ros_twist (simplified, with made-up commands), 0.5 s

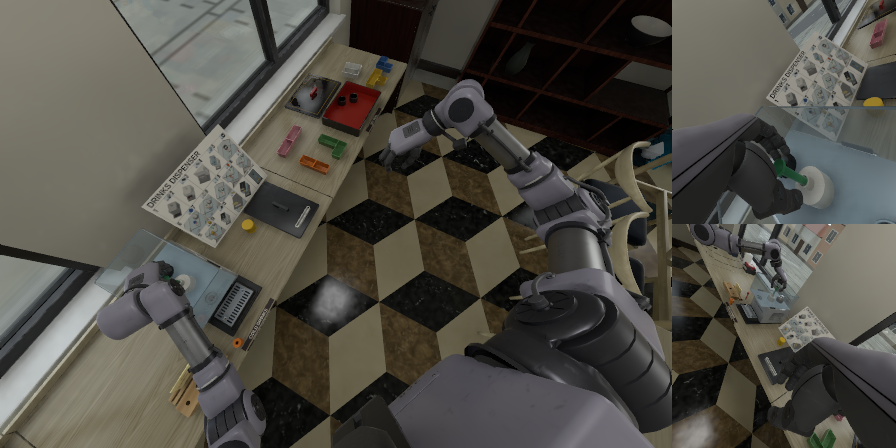R 450 -419 398, 0 0 -100, 47 88 0, 30, tips 15 24 124, 22 69 125, 5 69 125, -11 40 66, -27 37 59. L 577 314 266, 10 11 -99, -100 1 -10, 47, tips 15 -16 124, 23 -78 125, 5 -78 125, -11 -41 65, -27 -38 59. Base. Camera 208 -33 942, 32 -22 -92, -57 -82 0

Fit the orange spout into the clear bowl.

right_twist: {linear: {x: 0.000, y: 0.000, z: 0.000}, angular: {x: 0.00, y: 0.00, z: 0.00}}
right_gripper: {position: 0.030}
right_thumb: {thumb_x: 0.000, thumb_y: 0.000, thumb_z: 0.000}
right_index: {index_x: 0.000, index_y: 0.000, index_z: 0.000}
right_middle: {middle_x: 0.000, middle_y: 0.000, middle_z: 0.000}
right_ring: {ring_x: 0.000, ring_y: 0.000, ring_z: 0.000}
right_little: {little_x: 0.000, little_y: 0.000, little_z: 0.000}
left_twist: {linear: {x: 0.067, y: -0.001, z: 0.149}, angular: {x: 0.00, y: 0.00, z: 0.00}}
left_gripper: {position: 0.051}
left_thumb: {thumb_x: 0.000, thumb_y: 0.000, thumb_z: 0.000}
left_index: {index_x: 0.000, index_y: 0.000, index_z: 0.000}
left_middle: {middle_x: 0.000, middle_y: 0.000, middle_z: 0.000}
left_ring: {ring_x: 0.000, ring_y: 0.000, ring_z: 0.002}
left_little: {little_x: 0.000, little_y: 0.000, little_z: 0.000}
cmd_vel: {linear: {x: 0.000, y: 0.000}, angular: {z: 0.000}}
